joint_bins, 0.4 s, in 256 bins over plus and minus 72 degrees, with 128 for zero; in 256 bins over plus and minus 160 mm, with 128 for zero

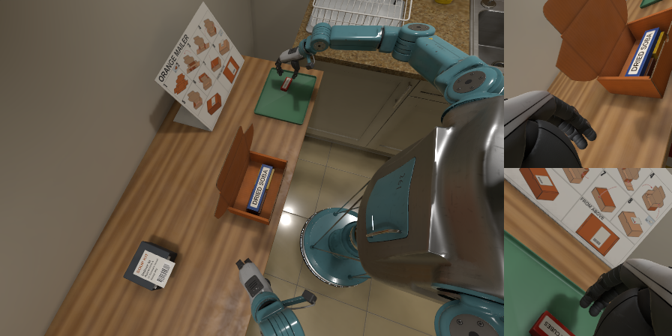R joints 42 65 -43 78 62 -49 16, 530 -505 975, 0 0 -100, 99 -12 0, 43, tips 15 18 125, 21 75 126, 4 76 126. L joints 52 80 -59 128 66 -52 22, 404 285 1052, 0 0 -100, -87 50 0, 40, tips 15 -19 124, 21 -74 126, 4 -74 125. Torso joints 406. Base. Camera 378 243 1762, 18 -34 -92, -94 -32 -7

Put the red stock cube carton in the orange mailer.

123 121 126 119 125 137 125 115 128 128 128 128 128 128 128 128 128 128 128 128 128 128 128 128 105 128 128 128 128 128 128 128 128 128 128 128 128 128
